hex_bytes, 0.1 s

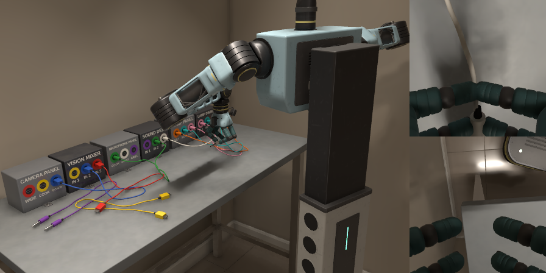R 469 500 1686, 0 100 0, -69 -1 -73, 24, tips 19 -20 109, 19 20 109, -19 20 109, -19 -20 109. L 45 548 1456, 0 100 1, 75 0 -66, 0, tips 19 4 107, 19 -6 107, -19 -10 106, -19 11 107. Base. Camera 641, -1 33 94, 100 4 0

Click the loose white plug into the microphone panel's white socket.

8008057FE800800800C798008008008008008008008008008008008006B779580580A7FE9BFFFF800800800800800800800800800800800800800800800
